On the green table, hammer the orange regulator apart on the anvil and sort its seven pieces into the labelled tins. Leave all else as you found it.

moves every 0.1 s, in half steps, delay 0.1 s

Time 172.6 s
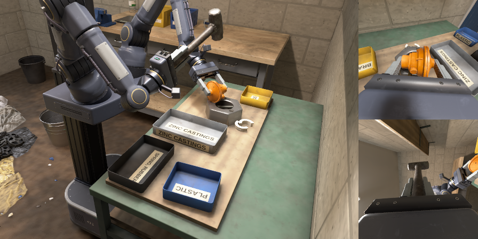C533 R509572460561463570525593528025e425536441 L543626495551547428418500442081e494530570

hold
R498490504
hold
R498490504510500490500
hold
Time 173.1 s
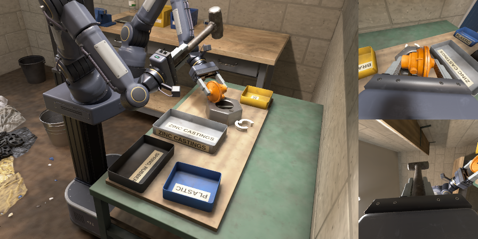C533 R509572460561464571524593526025e425536441 L543626495551547428418500442081e494530570

hold
hold
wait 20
R515640512472500524500
R524754518445498547500
R517670515466498532500
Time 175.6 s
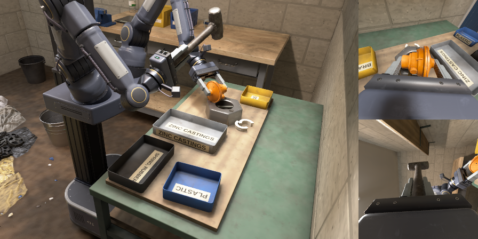C533 R510579461562470573521595521025e427537440 L543626495551547428418500442081e494530570

R501430509523500480500
R483324497545502462500
R474326491549498455500
R494526495503498498500
R518708509455500540500
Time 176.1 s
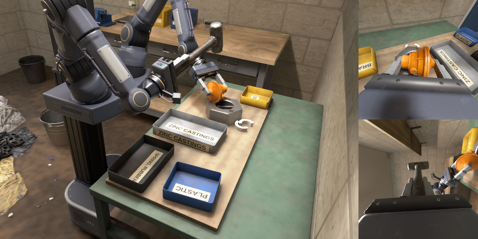C533 R510578461561469573521595523025e426537439 L543626495551547428418500442081e494530570

R518644512469502529500
R502432511521500478500
R486324497545500462500e458458524
R476324490550498456500e467470515
R493524497503498498500e512506492
